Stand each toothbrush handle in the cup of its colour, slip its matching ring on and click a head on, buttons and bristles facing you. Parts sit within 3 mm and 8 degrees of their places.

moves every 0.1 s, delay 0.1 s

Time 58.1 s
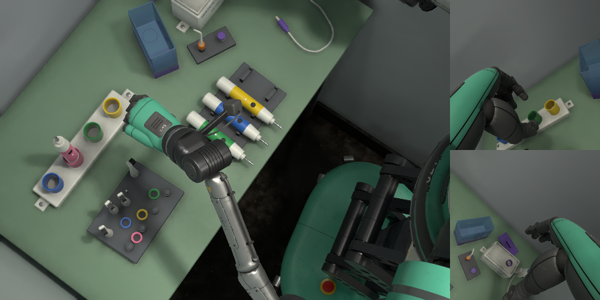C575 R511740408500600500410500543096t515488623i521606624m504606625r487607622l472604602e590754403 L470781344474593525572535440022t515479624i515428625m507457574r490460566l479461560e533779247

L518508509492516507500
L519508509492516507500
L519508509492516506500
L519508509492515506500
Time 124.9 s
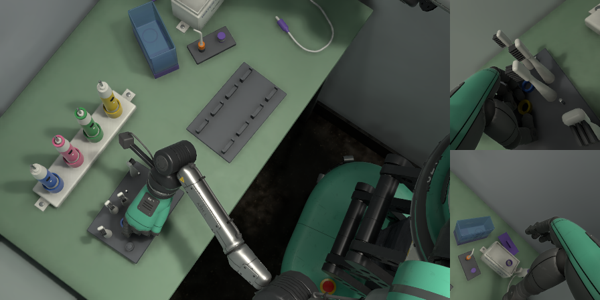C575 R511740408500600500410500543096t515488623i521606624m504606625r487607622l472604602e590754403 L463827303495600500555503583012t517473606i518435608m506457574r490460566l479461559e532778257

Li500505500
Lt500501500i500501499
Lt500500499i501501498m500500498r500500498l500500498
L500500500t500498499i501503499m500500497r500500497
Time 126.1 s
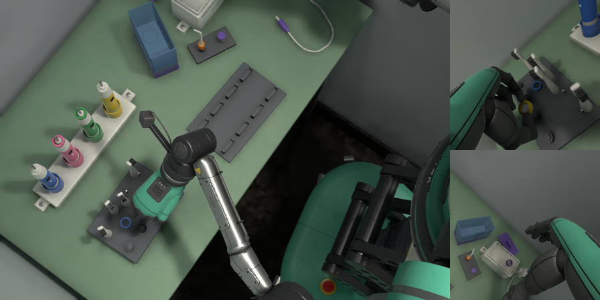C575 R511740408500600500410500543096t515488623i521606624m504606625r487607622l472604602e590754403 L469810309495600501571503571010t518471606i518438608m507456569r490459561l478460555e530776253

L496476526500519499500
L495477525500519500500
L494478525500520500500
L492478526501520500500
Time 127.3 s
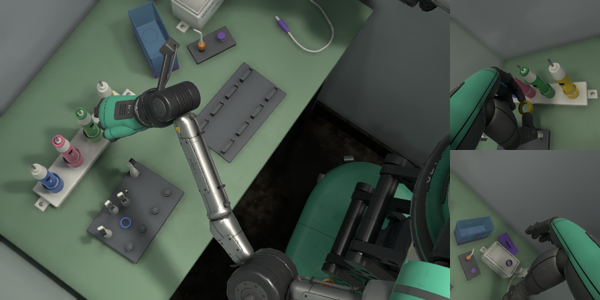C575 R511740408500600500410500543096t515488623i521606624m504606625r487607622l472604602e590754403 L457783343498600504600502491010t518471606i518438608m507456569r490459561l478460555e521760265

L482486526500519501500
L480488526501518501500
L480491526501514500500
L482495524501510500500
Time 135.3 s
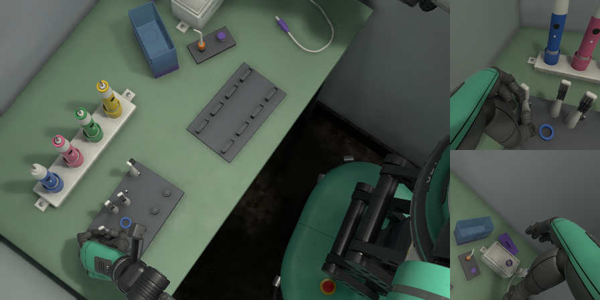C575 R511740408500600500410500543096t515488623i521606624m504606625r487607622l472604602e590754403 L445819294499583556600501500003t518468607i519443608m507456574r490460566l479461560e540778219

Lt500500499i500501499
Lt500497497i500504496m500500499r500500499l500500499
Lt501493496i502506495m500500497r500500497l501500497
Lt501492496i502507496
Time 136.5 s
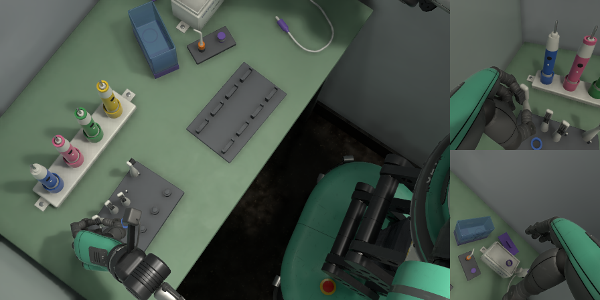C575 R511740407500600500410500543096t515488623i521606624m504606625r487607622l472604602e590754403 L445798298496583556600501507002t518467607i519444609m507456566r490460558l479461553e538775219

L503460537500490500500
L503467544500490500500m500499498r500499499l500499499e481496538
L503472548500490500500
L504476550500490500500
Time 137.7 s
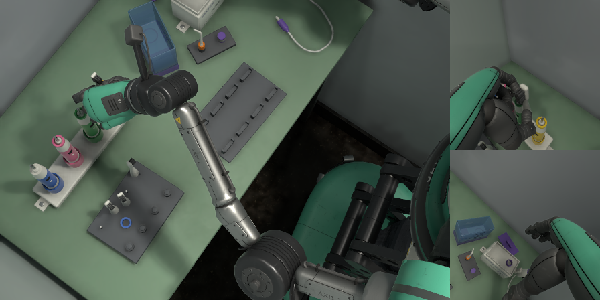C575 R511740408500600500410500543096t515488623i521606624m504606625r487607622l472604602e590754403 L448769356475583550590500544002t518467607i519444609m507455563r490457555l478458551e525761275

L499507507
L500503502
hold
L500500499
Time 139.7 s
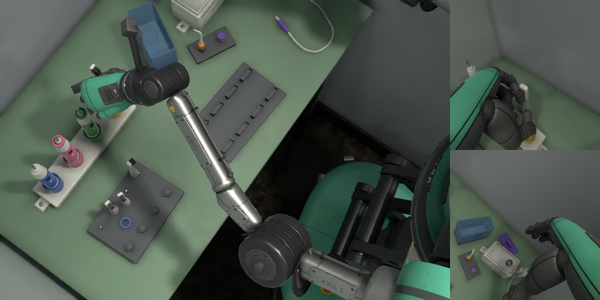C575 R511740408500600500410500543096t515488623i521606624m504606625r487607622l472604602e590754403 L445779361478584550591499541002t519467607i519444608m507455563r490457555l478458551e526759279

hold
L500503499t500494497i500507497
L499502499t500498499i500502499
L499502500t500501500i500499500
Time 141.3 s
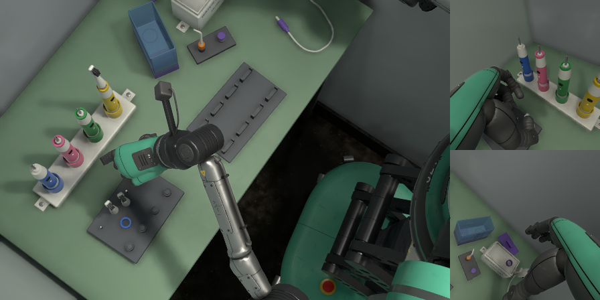C575 R511740408500600500410500543096t515488623i521606624m504606625r487607622l472604602e590754403 L462787327482591537590501543018t517476607i517430607m507457574r490460565l479462558e529775251

L505532457492498497500l500500501
L501533458492499497500l500500501e509503468
L497534460492499497500
L488533468492499497500
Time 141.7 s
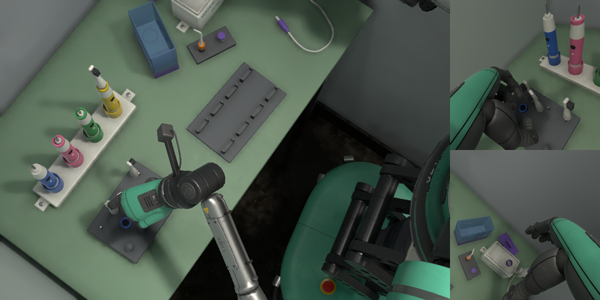C575 R511740408500600500410500543096t515488623i521606624m504606625r487607622l472604602e590754403 L463801308485596525590502544018t517476607i517430607m507456574r491460566l479461559e533778237

L480532477493499497500
L479529487495499498500
L483525495
L491520499
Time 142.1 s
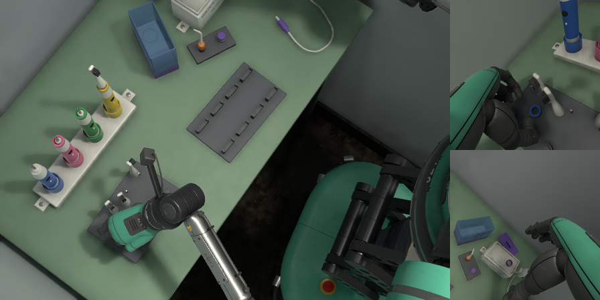C575 R510740408500600500410500543096t515488623i521606624m504606625r487607622l472604602e590754403 L455816299489598517589502545018t517476607i517430607m507456574r491460566l479461559e534779234

L497515500
L500508499
hold
hold
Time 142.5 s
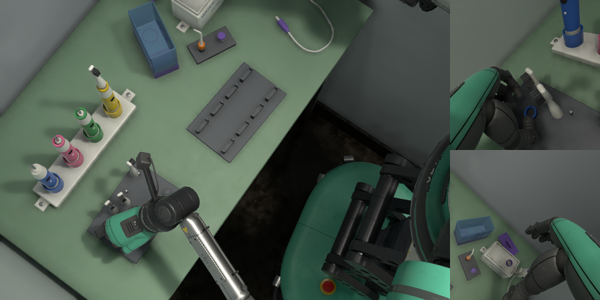C575 R511740408500600500410500543096t515488623i521606624m504606625r487607622l472604602e590754403 L454820299488598517589503546018t517476607i517430607m507456574r491460566l479461559e535780235

hold
L501503500499500500500
L501507500
L501511500
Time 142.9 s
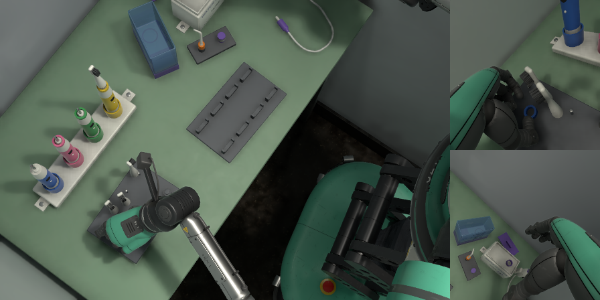C575 R511740408500600500410500543096t515488623i521606624m504606625r487607622l472604602e590754403 L454821299488598516589503545018t517476607i517430607m507456574r491460566l479461559e535780235

L500512500
L500510501
L500507500
L501504500
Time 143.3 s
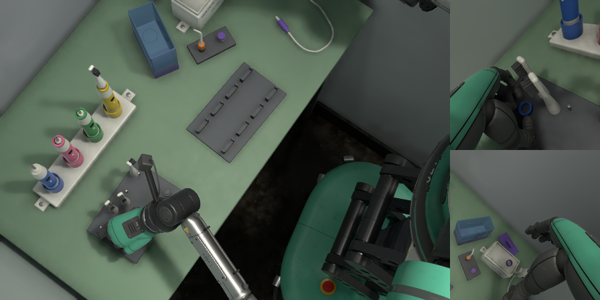C575 R511740408500600500410500543096t515488623i521606624m504606625r487607622l472604602e590754403 L454826299488598516589503545018t517476607i517430607m507456574r491460566l479461559e536781236

hold
hold
hold
Lt500495500i500505500
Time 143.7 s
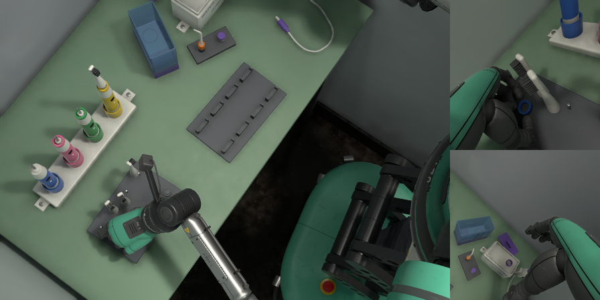C575 R511740408500600500410500543096t515488623i521606624m504606625r487607622l472604602e590754403 L454826299488598516589503546017t517475606i517430607m507456574r491460566l479461559e536781236

hold
Lt501496500
Lt501497500i501505500
L499501499
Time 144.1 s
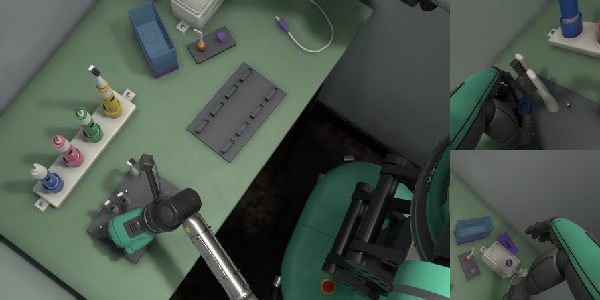C575 R511740408500600500410500543096t515488623i521606624m504606625r487607622l472604602e590754403 L454826299488598516589503545012t517472606i518435607m507456574r491460566l479461559e536781236

Lt500498500i500505500
Lt500501500i500500499
Lt500499499i500501499m500500498r500499498l500499499
L499497499t500498499i500502499m500500497r500500497l500499498
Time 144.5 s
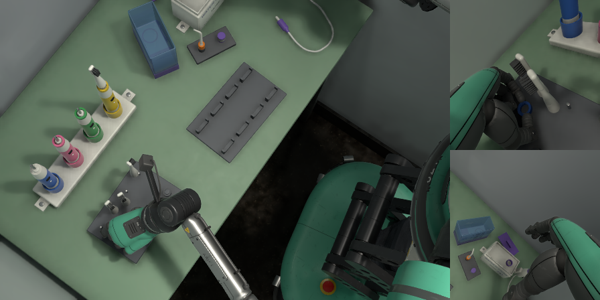C575 R511740408500600500410500543096t515488623i521606624m504606625r487607622l472604602e590754403 L454826299488598516589503545011t517472606i518437607m507456573r491460565l479461559e536781236

L500490499t500497500m500500497e495495498
L502479497m500500497r499500497l500500498
L507471493500502500500l500500498
L504463493500505499500m500500498
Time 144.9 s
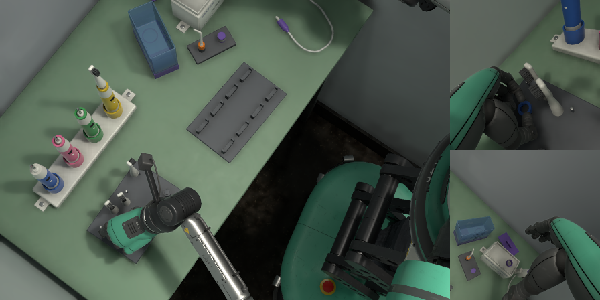C575 R510740408500600500410500543096t515488623i521606624m504606625r487607622l472604602e590754403 L455819298488598516589503545009t518471607i518438608m507456569r490460562l479460556e535779233

L494456498500508499500t500499499r500499499
L482454506500510500500
L473455512499511500500
L468458517500512500500
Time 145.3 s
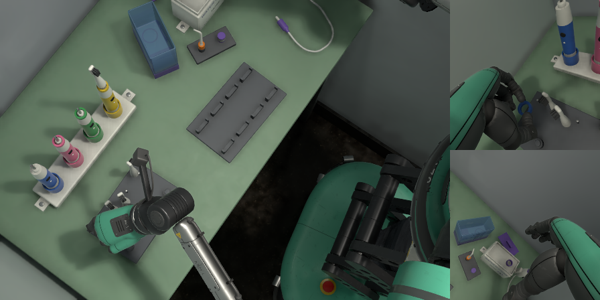C575 R511740407500600500410500543096t515488623i521606624m504606625r487607622l472604602e590754403 L449800299491598517595503532009t518471607i518437608m507456568r490459561l478460555e529773234

L466460519500512500500
L464462520500512500500e478473526
L463465522500512500500e479469529
L462470523501511501500
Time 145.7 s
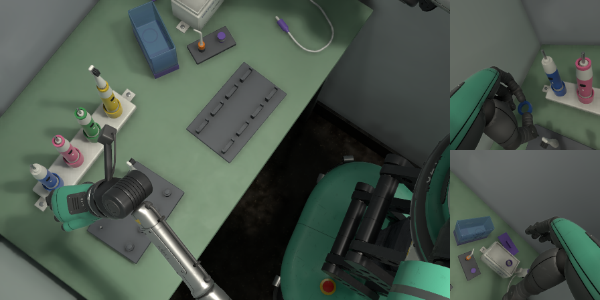C575 R511740408500600500410500543096t515488623i521606624m504606625r487607622l472604602e590754403 L436785307495598518599502516009t518471607i518437608m507456568r490459561l478460555e522764242

L461476524501510501500
L465484523500508501500
L470490520500506501500
L479499514
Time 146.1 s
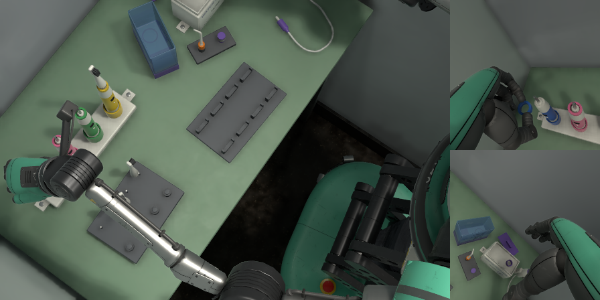C575 R510740408500600500410500543096t515488623i521606624m504606625r487607622l472604602e590754403 L420776316498598519600502502009t518471607i518438608m507456568r490459561l478460555e516749259

L489507507
L496510501500500501500
L499506499
hold
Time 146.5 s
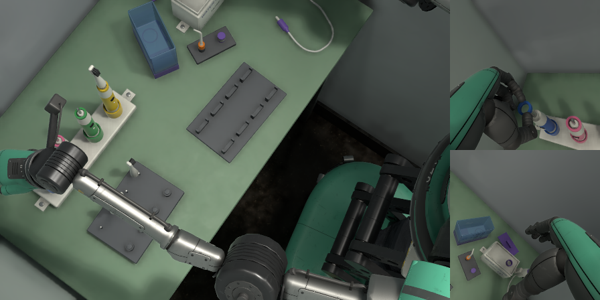C575 R511740408500600500410500543096t515488623i521606624m504606625r487607622l472604602e590754403 L416778319498598519600502501009t518471607i518438608m507456568r490459561l478460555e516741268

hold
hold
L500502500
L500504500501500500500
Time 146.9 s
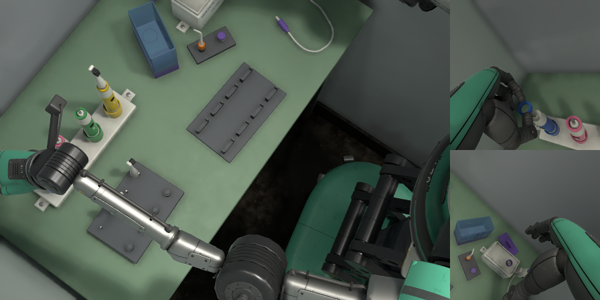C575 R511740408500600500410500543096t515488623i521606624m504606625r487607622l472604602e590754403 L416778319497598519600503501009t518471607i518438608m507456568r490459561l478460555e516742268

L500506501
L499506501501500500500
L500509501
L500512500
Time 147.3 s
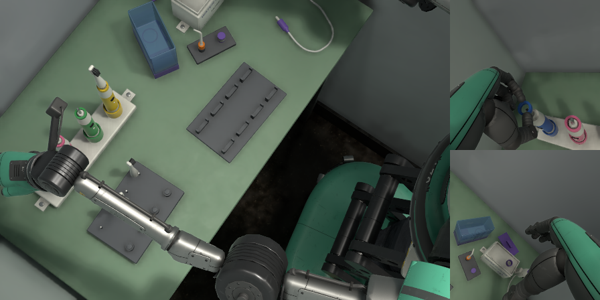C575 R511740408500600500410500543096t515488623i521606624m504606625r487607622l472604602e590754403 L416781319497598521600503501009t518471607i518438608m507456568r490459561l478460555e516742268

L500513500
L500513500
L501511500
L501509500
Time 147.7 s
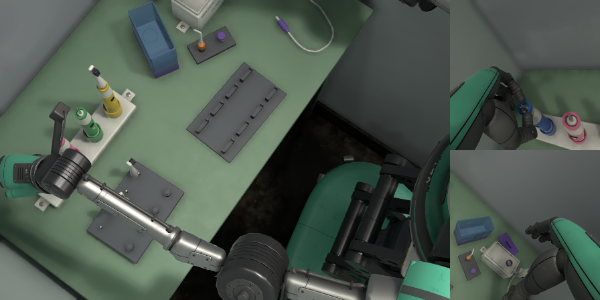C575 R511740408500600500410500543096t515488623i521606624m504606625r487607622l472604602e590754403 L416787320497598521600503501009t518471607i518438608m507456568r490459561l478460555e516744269

L500505500
L500504500
hold
hold
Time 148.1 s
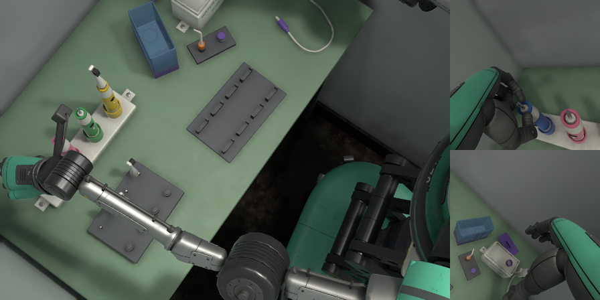C575 R511740408500600500410500543096t515488623i521606624m504606625r487607622l472604602e590754403 L416789320497598521600503501009t518471606i518437608m507456568r490459561l478460555e517745269

hold
hold
hold
hold
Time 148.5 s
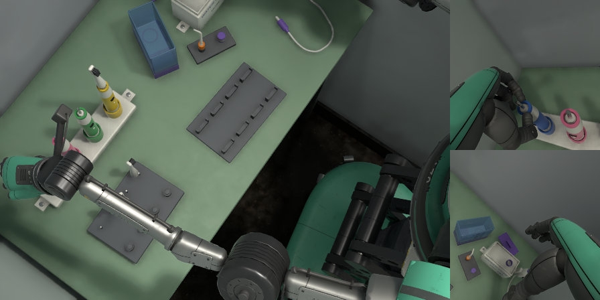C575 R511740408500600500410500543096t515488623i521606624m504606625r487607622l472604602e590754403 L416789320497598521600503501009t518471606i518437608m507456568r490459561l478460555e517745269

hold
hold
hold
hold
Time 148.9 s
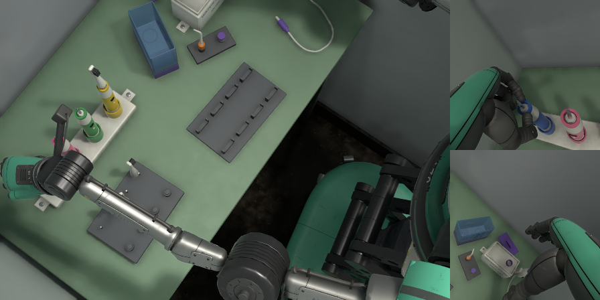C575 R511740408500600500410500543096t515488623i521606624m504606625r487607622l472604602e590754403 L416789320497598521600503501009t518471606i518437608m507456568r490459561l478460555e517745269

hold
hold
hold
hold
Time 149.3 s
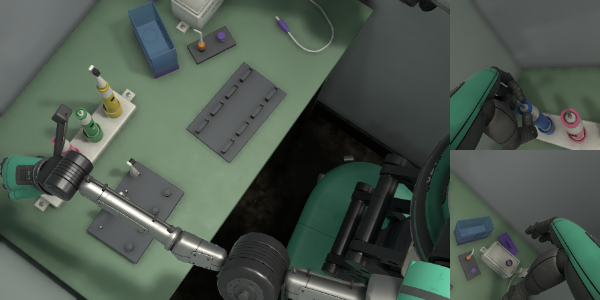C575 R511740408500600500410500543096t515488623i521606624m504606625r487607622l472604602e590754403 L416789320497598521600503501009t518471606i518437608m507456568r490459561l478460555e517745269

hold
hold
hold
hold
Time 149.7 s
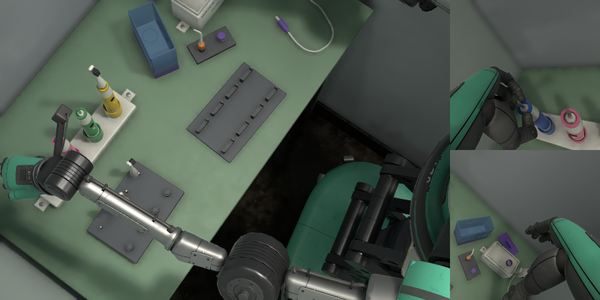C575 R511740408500600500410500543096t515488623i521606624m504606625r487607622l472604602e590754403 L416789320497598521600503501009t518471606i518437608m507456568r490459561l478460555e517745269

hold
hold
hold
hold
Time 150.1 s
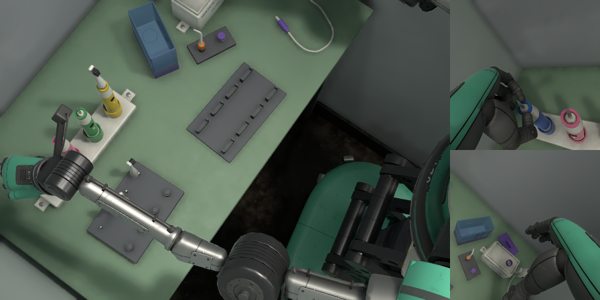C575 R511740408500600500410500543096t515488623i521606624m504606625r487607622l472604602e590754403 L416789320497598521600503501009t518471606i518437608m507456568r490459561l478460555e517745269

Lt499499499
L500500500i500501500
L500499500t500501500i500499500
L500498500
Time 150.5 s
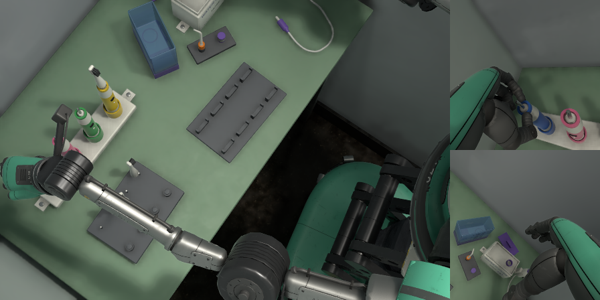C575 R511740408500600500410500543096t515488623i521606624m504606625r487607622l472604602e590754403 L416789320497598521600503501009t517471606i518437608m507456568r490459561l478460555e517745269

L500492500t500503501i500498500
L501483499t500503501i500498500
L505475496501501500500t500502500i500498500
L511474491502503500500i500498500m500500503r500500502l500500502
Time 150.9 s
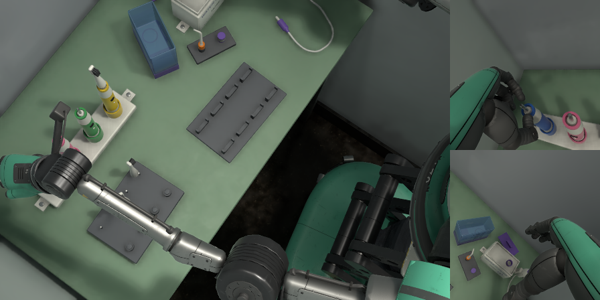C575 R511740408500600500410500543096t515488623i521606624m504606625r487607622l472604602e590754403 L417783319497598521600503500014t517474607i518435608m507456568r490459561l478460555e516745266

L522485481503508499500m500500504l501501502
L532498472505512498500t500499500m500500504l501501503e506534445
L537509467506514497500m500500503r500500502l500500502e512533441
L539515467506515497500r500500502l500500502
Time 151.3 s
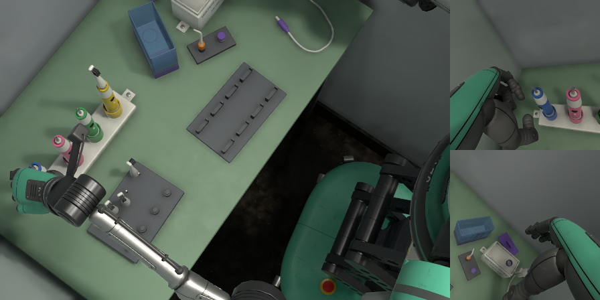C575 R510740408500600500410500543096t515488623i521606624m504606625r487607622l472604602e590754403 L427779311501597526599502488014t518474607i518433608m507457572r490459563l479461558e517755251

L533528472506516497500r500500502
L524541479507517497500
L516549487507516497500r500501501
L511550492506515497500r500501501
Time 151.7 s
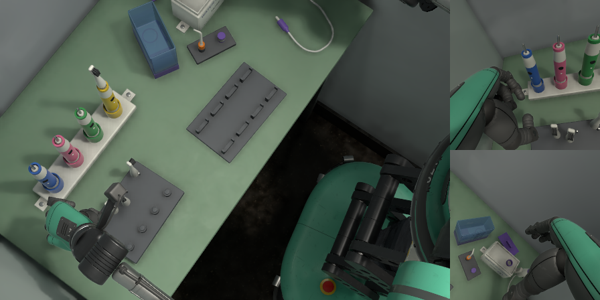C575 R511740408500600500410500543096t515488623i521606624m504606625r487607622l472604602e590754403 L440793300511594533594501465013t518473607i518433608m507457574r490459565l479461559e525767232

L509544497504512498500
L508536501503508499500
L507525504502504499500
L506516507
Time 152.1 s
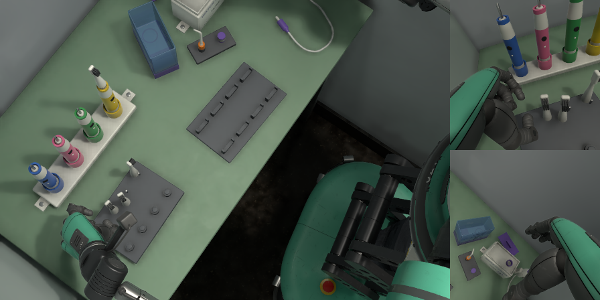C575 R511740408500600500410500543096t515488623i521606624m504606625r487607622l472604602e590754403 L444811300518591536587502451013t518473607i518433608m507457574r490460566l479461559e530772231

L504509505
L502503502
hold
hold
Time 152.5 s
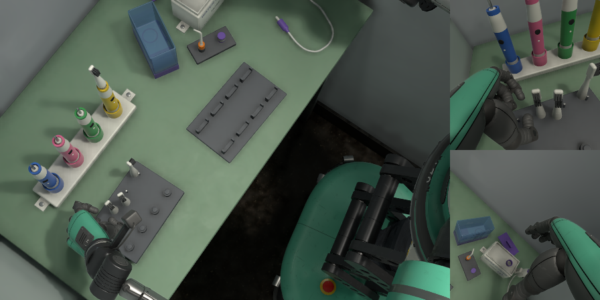C575 R511740408500600500410500543096t515488623i521606624m504606625r487607622l472604602e590754403 L445814301519591536587501451013t518473607i518433608m507457574r490460566l479461559e531774232

L502503503499501500500
L503506507499502500500
L504509509500502500500
L505510509
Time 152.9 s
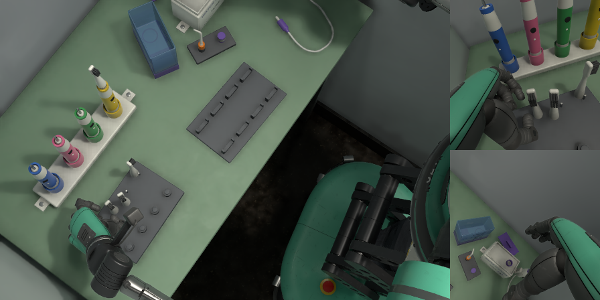C575 R511740408500600500410500543096t515488623i521606624m504606625r487607622l472604602e590754403 L446816303520592535586501449013t518473607i518433608m507457574r490460566l479461559e531774233

L506509508
L504506506
L502503503
hold
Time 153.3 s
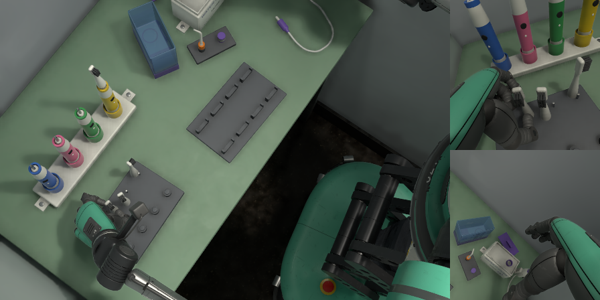C575 R511740408500600500410500543096t515488623i521606624m504606625r487607622l472604602e590754403 L448819306520591535586501449013t518473607i518433608m507457574r490460566l479461559e531776235

hold
hold
Lt500495500i500505500
hold
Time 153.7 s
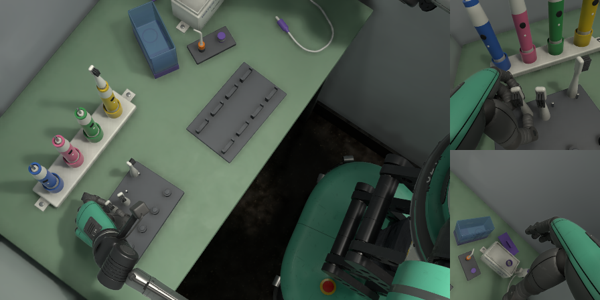C575 R511740408500600500410500543096t515488623i521606624m504606625r487607622l472604602e590754403 L448819306520591535586501449013t518473607i518433608m507457574r490460566l479461559e532776235

Li500505500
Li501505500
Lt500499500i501505500
Lt500498500i501505500
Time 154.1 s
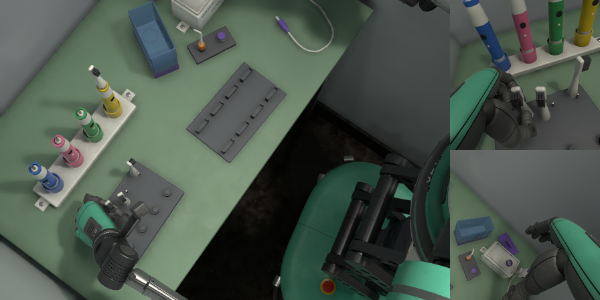C575 R511740408500600500410500543096t515488623i521606624m504606625r487607622l472604602e590754403 L448819306520591535586501449005t518468607i518440608m507457574r490460566l479461559e531776235

Lt500497500i500505500
Lt500496500i500505500
Lt500499498i500502498
Lt500496497i501505496m500500498r500499498l500499498
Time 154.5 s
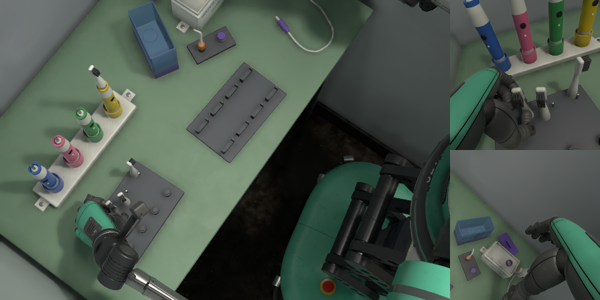C575 R511740408500600500410500543096t515488623i521606624m504606625r487607622l472604602e590754403 L448819306520591535586501449002t517467608i518443609m507457574r490460566l479461559e531776235

Lt501493495i502507494m500500497r500500497l501500497
Ll501499497
L500496500t501492496i502509495m500500497r500500497l501499497
L500489500m500500497r500500497
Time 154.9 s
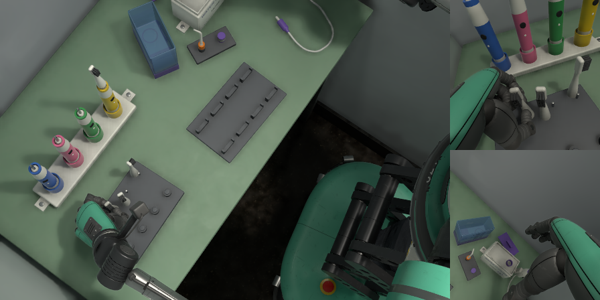C575 R511740408500600500410500543096t515488623i521606624m504606625r487607622l472604602e590754403 L448819306520591535586501449002t518466606i519443608m507457571r490460563l479461557e531776235

L500480500m500500497l500500498
L500472501m500500497r500500497l500500498
L499464503500499500500
L498457506500497500500m500500497r500499497l500499498
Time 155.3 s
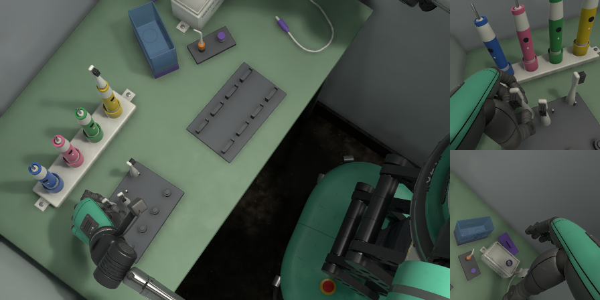C575 R511740408500600500410500543096t515488623i521606624m504606625r487607622l472604602e590754403 L448810307520591535586501449002t518466606i519443608m507456567r490460560l479460554e531774233

L496454511500496499500
L494453517500496499500
L491456524500496500500m500499498r500499498l500499498
L489460530500496500500
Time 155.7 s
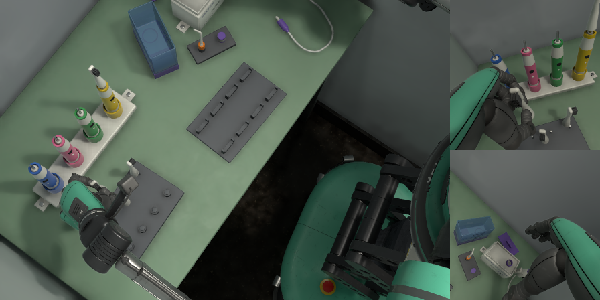C575 R511740408500600500410500543096t515488623i521606624m504606625r487607622l472604602e590754403 L445788314518591537589501455002t518466606i519443608m507456564r490459557l478459552e524767238

L487464535500496500500
L486468538500496500500r499498499
L486473539500496501500
L487477537500496501500
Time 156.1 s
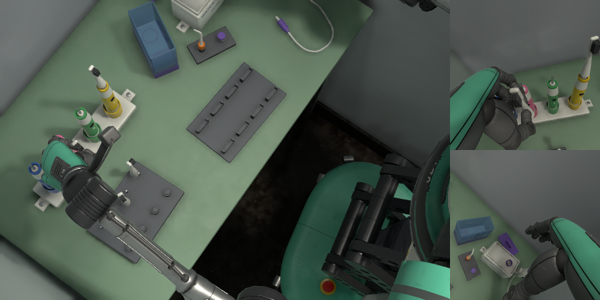C575 R511740408500600500410500543096t515488623i521606624m504606625r487607622l472604602e590754403 L439775328516591538591500460002t518466606i519443608m507455563r490457556l478458551e519760249

L489483533500497500500
L490488528500498501500
L494495521
L498504512
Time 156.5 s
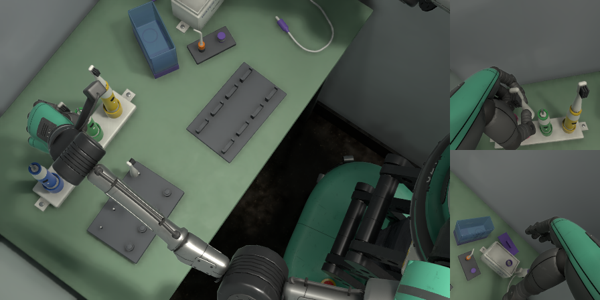C575 R511740408500600500410500543096t515488623i521606624m504606625r487607622l472604602e590754403 L435769341515591538593501463002t518466606i519443608m507455563r490457555l478458550e517748265

L500507505500499500500
hold
hold
L500500500
